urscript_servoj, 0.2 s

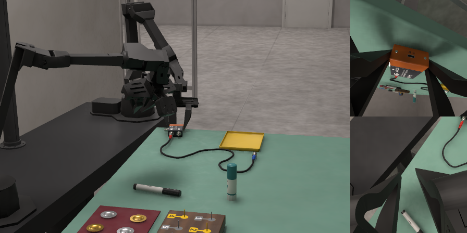R joints 35 19 75 36 98 73, 330 -137 189, -50 35 -79, 59 80 -1, 24. L joints 26 -5 144 55 30 -95, 298 264 18, 14 -52 -84, 97 26 0, 50. Camera 969 -1599 628, -33 90 -28, 94 34 -2
servoj([0.6113, 0.3362, 1.3121, 0.6213, 1.7150, 1.2726]) # right
rq_move(162) # right
servoj([0.4455, -0.0867, 2.5051, 0.9544, 0.5258, -1.6626]) # left
rq_move(63) # left

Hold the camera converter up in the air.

servoj([0.6113, 0.3362, 1.3101, 0.6213, 1.7153, 1.2733]) # right
servoj([0.4503, -0.0921, 2.5003, 0.9214, 0.5336, -1.6117]) # left
rq_move(82) # left
